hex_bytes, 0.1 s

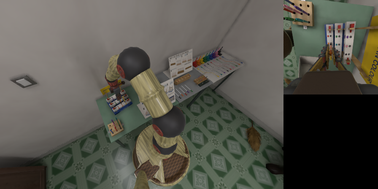R -221 766 493, -1 100 0, -62 0 78, 9. Camera 969, 0 82 57, 100 0 0

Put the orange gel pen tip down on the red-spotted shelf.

801803816800800800F00
